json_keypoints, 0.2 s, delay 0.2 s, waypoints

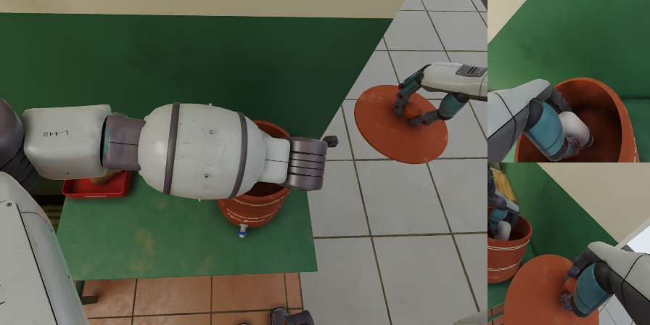R 511 -391 429, 5 2 -100, 91 41 6, 18, tips 21 37 153, 29 77 154, 6 75 154. L 547 -39 289, 0 0 -100, -91 -41 0, 42, tips 22 -23 153, 31 -88 155, 6 -83 155. Camera 286 99 925, 39 -16 -91, -29 -95 4
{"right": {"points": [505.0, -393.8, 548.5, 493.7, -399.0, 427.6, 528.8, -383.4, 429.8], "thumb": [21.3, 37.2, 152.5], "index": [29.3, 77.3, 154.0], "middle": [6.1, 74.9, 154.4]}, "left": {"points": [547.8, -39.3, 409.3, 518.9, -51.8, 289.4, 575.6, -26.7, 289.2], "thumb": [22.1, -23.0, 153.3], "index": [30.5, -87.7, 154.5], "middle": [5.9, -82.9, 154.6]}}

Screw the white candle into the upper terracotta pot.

{"right": {"points": [503.5, -394.2, 551.3, 499.4, -396.1, 430.8, 521.1, -386.6, 432.2], "thumb": [22.3, 51.2, 149.5], "index": [29.1, 67.5, 151.0], "middle": [6.3, 70.4, 152.5]}, "left": {"points": [546.9, -39.2, 410.5, 524.5, -49.0, 290.6, 568.5, -29.5, 290.4], "thumb": [25.2, -55.0, 145.2], "index": [28.5, -65.7, 148.5], "middle": [6.6, -70.6, 149.6]}}
